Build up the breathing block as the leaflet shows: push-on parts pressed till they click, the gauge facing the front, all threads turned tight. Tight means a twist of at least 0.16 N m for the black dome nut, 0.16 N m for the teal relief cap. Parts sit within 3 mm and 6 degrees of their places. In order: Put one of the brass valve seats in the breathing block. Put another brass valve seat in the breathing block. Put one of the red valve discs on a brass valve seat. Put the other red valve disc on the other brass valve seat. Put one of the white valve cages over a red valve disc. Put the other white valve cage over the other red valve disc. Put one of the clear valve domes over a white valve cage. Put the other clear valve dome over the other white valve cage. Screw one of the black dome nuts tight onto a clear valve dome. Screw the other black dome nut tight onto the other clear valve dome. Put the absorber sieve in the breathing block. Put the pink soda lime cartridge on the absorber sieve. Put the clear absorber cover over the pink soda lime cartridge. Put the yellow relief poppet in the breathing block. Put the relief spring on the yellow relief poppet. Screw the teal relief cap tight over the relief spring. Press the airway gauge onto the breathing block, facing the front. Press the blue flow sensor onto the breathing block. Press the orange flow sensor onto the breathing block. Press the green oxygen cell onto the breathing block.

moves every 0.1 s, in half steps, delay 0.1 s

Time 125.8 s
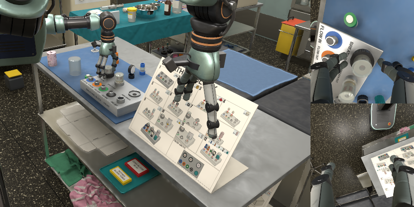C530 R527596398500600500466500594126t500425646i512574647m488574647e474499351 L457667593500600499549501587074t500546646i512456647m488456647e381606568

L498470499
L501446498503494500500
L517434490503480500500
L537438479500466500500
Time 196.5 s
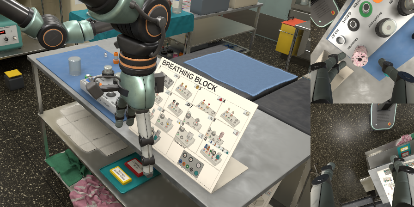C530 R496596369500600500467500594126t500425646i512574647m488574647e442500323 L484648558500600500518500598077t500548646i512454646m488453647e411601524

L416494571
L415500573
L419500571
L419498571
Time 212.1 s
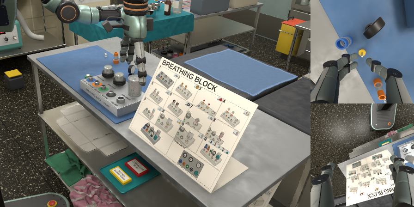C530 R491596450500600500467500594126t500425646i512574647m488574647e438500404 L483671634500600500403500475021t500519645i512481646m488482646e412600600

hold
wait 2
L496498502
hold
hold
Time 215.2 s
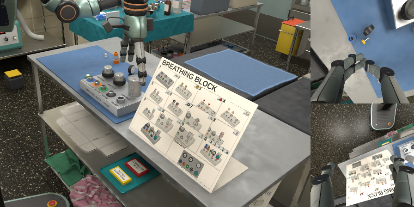C530 R491596450500600500467500594126t500425646i512574647m488574647e438500404 L483648635500600500403500476000t500504644i512496646m488495645e411600601

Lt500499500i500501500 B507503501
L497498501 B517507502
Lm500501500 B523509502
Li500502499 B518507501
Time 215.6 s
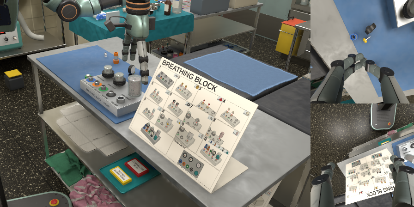C530 R495596454500600500466500594126t500425646i512574647m488574647e443499409 L486648639500600501403500475000t500504645i512495647m488494646e415600606

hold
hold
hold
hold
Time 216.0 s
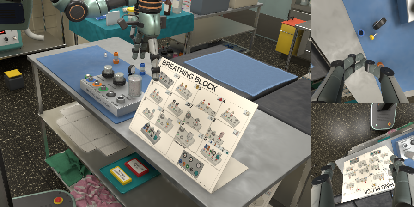C530 R498596457500600500466500594126t500425646i512574647m488574647e444500409 L488648641500600500403500475000t500504645i512495646m488494646e416601607

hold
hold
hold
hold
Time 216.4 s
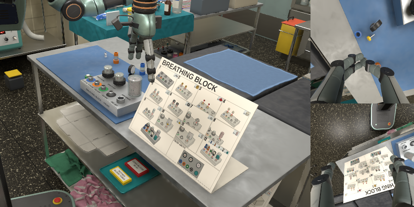C530 R498596456500600500466500594126t500425646i512574647m488574647e445499410 L488649641500600500403500475000t500504645i512495646m488494646e416600607

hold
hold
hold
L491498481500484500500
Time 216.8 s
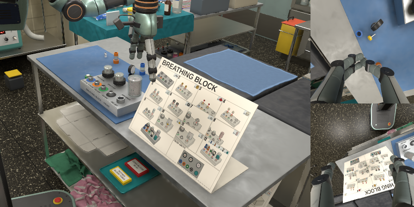C530 R497596456500600500467500594126t500425646i512574647m488574647e444500410 L488648640500600500403500475000t500504645i512495646m488494646e416600607

L487502466499468502500t500504500i500497500m500497500
L486504461499454502500t500513501i500488501m500489501
L489504468499446502500t500519501i500483500m500484501
L488510475499440502500t500516500i500485500m500486500
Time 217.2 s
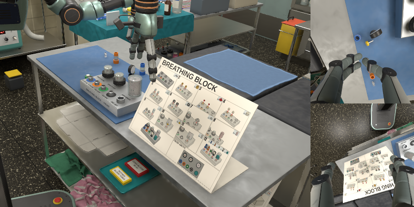C530 R498596457500600500466500594126t500425646i512574647m488574647e444500410 L486649634499600500412499452006t500511645i512489647m488488646e414604604

L489516480498436503500m500491500
L492522487498434503500t500504500
L496524492498432503500
L496524495499430502500
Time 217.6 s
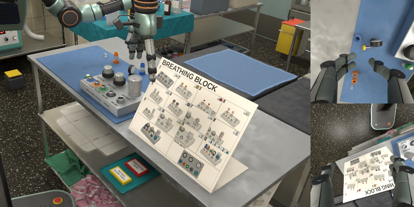C530 R498596456500600500466500594126t500425646i512574647m488574647e444500410 L484654630497600497449496414030t500524645i512477647m488477646e413606601

L496522495500430503500
L493526495499430504500
L495526497499430504500
L497524498499434504500
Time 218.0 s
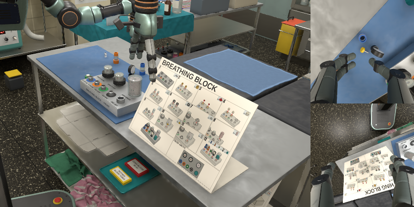C530 R498596456500600500466500594126t500425646i512574647m488574647e444500410 L484659629496600496498496400030t500524646i512477647m488477646e413606601

L497524498500436503500
L497528498502440504500
L497534498501444506500
L497540500500456503500
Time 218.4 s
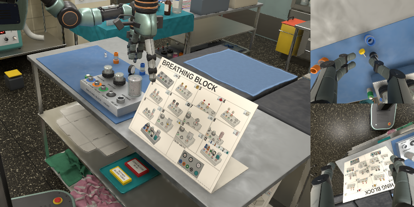C530 R498596456500600500466500594126t500425646i512574647m488574647e444500410 L484666629495600494542497409030t500524646i512477647m488477646e414606601

L497544500500468500500
L497528500500484500500
L497508500
hold
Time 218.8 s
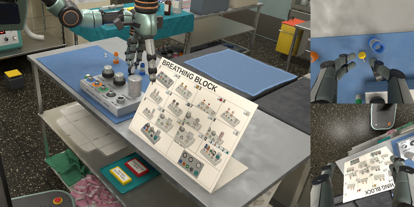C530 R498596456500600500466500594126t500425646i512574647m488574647e444500410 L484672629495600493555497416030t500524646i512477647m488477646e414605601

hold
L500516503500494500500
L502534504500488500500
L500536503
L500528500
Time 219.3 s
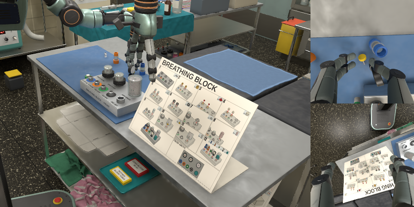C530 R498596456500600500466500594126t500425646i512574647m488574647e444500410 L484677629495600493559497419030t500524646i512477647m488477646e416604601

L500518500
L497510500
hold
hold
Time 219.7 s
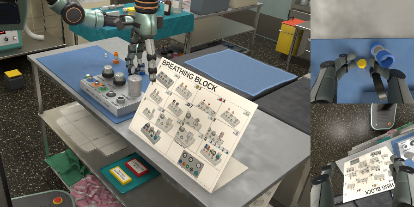C530 R498596456500600500466500594126t500425646i512574647m488574647e444500410 L485681629495600493559497419030t500524646i512477646m488477646e417602601

hold
Lt500495500i500504500m500503500
Lm500504500
Lt500495500i500505500m500504500
